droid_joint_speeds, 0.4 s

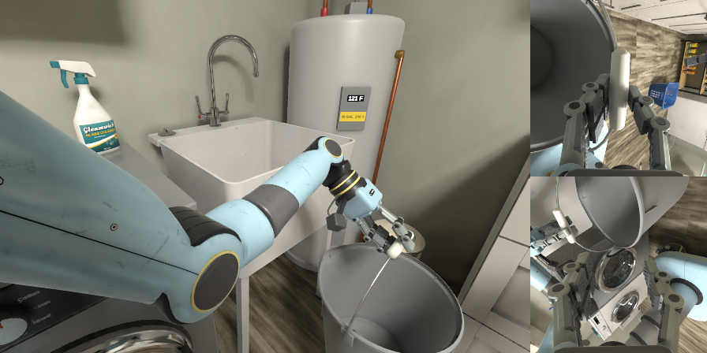R joints 41 12 66 62 -104 20, 569 -170 716, -6 77 -63, -26 -63 -74, 56. L joints 38 -2 68 48 -91 -2, 590 54 684, 7 -76 -65, -15 -65 74, 18. Torso joints 293. Head 37 25. Camera 155 55 998, 73 54 -43, 60 -80 0

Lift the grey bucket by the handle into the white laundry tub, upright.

[0.00, 0.00, 0.00, 0.00, 0.00, 0.00, 0.46, 0.00, 0.00, 0.04, 0.00, -0.02, 0.04, 0.92, 0.000, 0.00, 0.00]
